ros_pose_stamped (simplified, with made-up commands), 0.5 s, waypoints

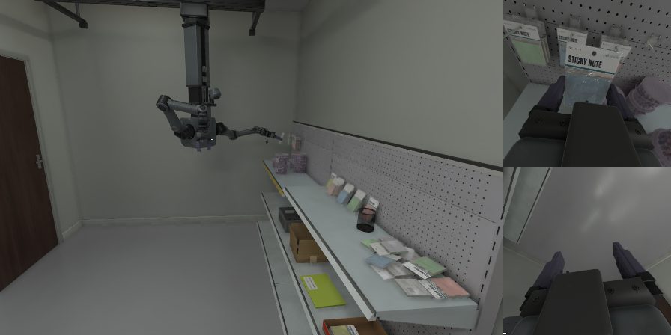R 415 -365 288, 0 0 -100, 0 -100 0, 94. L 438 783 256, 72 61 -34, 64 -77 0, 77. Base. Camera 1718 -1665 596, -54 80 -24, 83 56 1
right_pose: {position: {x: 0.4145, y: -0.3653, z: 0.2876}, orientation: {x: -1.000, y: 0.000, z: 0.000, w: 0.000}}
right_gripper: {position: 0.0940}
left_pose: {position: {x: 0.4384, y: 0.7828, z: 0.2560}, orientation: {x: -0.769, y: -0.280, z: -0.539, w: 0.197}}
left_gripper: {position: 0.0774}
base: {forward: 0.0000, left: 0.0000, turn_left: 0.000}

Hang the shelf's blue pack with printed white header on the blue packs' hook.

right_pose: {position: {x: 0.4146, y: -0.3651, z: 0.2872}, orientation: {x: -1.000, y: 0.000, z: 0.000, w: 0.000}}
left_pose: {position: {x: 0.4119, y: 0.8340, z: 0.2371}, orientation: {x: -0.769, y: -0.283, z: -0.538, w: 0.200}}
left_gripper: {position: 0.0754}
